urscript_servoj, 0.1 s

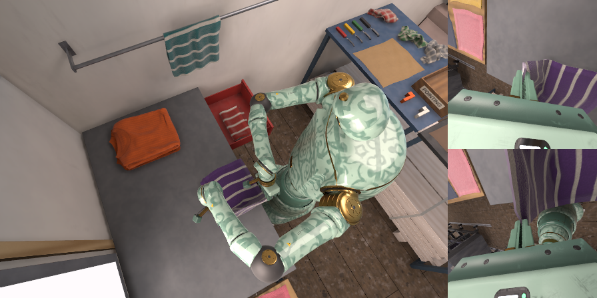R joints 84 -10 -87 96 112 -86 93, 254 198 1014, -25 34 -91, 54 -73 -42, 3. L joints 116 43 -126 99 136 -112 -58, 436 330 1013, -25 34 -90, 53 -73 -43, 3. Torso joints 363. Base. Camera 425 395 1996, 5 -36 -93, -99 -17 1
servoj([1.4581, -0.1761, -1.5254, 1.6741, 1.9634, -1.5046, 1.6214]) # right
rq_move(249) # right
servoj([2.0226, 0.7587, -2.1982, 1.7283, 2.3789, -1.9593, -1.0197]) # left
rq_move(248) # left
set_torso([0.363])
set_base([0.000, 0.000, 0.0000])

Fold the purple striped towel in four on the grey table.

servoj([1.4573, -0.1751, -1.5249, 1.6749, 1.9631, -1.5036, 1.6212]) # right
rq_move(254) # right
servoj([2.0227, 0.7573, -2.1989, 1.7277, 2.3804, -1.9610, -1.0189]) # left
rq_move(251) # left
set_base([0.000, 0.000, -0.0001])
